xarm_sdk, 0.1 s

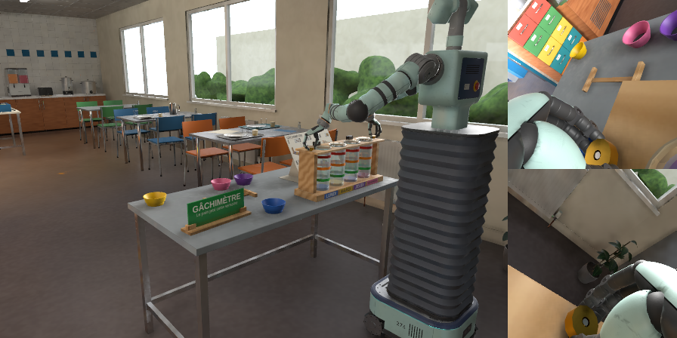R 442 -137 263, 0 0 -100, -29 -96 0, 20, tips 11 23 104, 19 56 105, 4 55 104. L 451 392 264, 0 0 -100, -52 -85 0, 21, tips 14 -22 104, 18 -56 105, 3 -55 105. Base. Camera -754 1767 621, 74 -62 -25, -64 -77 -1
right.set_servo_cartesian([442.1, -136.8, 263.1, -179.9, 0.1, -16.8])
right.set_gripper_position(211)
right.move_thumb(10.8, 22.8, 104.3)
right.move_index(19.0, 56.2, 105.3)
right.move_middle(3.8, 54.8, 104.2)
left.set_servo_cartesian([451.5, 391.6, 263.7, -179.9, 0.1, -31.6])
left.set_gripper_position(223)
left.move_thumb(14.1, -22.0, 104.4)
left.move_index(17.9, -56.0, 104.9)
left.move_middle(2.7, -55.4, 105.4)
base.move(0.0, 0.0, 0.0)

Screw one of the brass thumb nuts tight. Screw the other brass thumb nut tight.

right.set_servo_cartesian([442.2, -136.9, 263.8, -180.1, 0.1, -36.2])
right.set_gripper_position(57)
right.move_thumb(15.3, 44.3, 97.3)
right.move_index(17.0, 41.6, 100.8)
right.move_middle(3.9, 48.8, 102.0)
left.set_servo_cartesian([451.2, 392.7, 263.7, -179.9, 0.1, -51.7])
left.set_gripper_position(64)
left.move_thumb(14.1, -43.0, 96.9)
left.move_index(17.0, -45.2, 101.2)
left.move_middle(3.6, -47.6, 102.5)
base.move(0.0, -0.1, 0.0)
